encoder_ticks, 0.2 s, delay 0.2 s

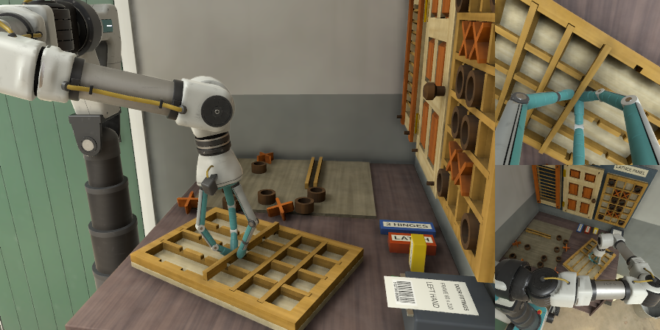R joints 88 80 -105 102 -96 66 52, 453 -407 40, 11 3 -99, -88 48 -9, 5, tips 0 -12 199, 5 6 197, -5 6 198. Torso joints 443. Base. Camera 600 -1120 458, -15 93 -32, 99 14 -4
3048,2956,852,3211,961,2802,2638,5,0,-12,199,5,6,197,-5,6,198,443,0,0,2048

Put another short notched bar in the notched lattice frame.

3048,2956,852,3211,961,2802,2638,20,0,-16,200,15,8,200,-15,8,200,443,0,0,2048
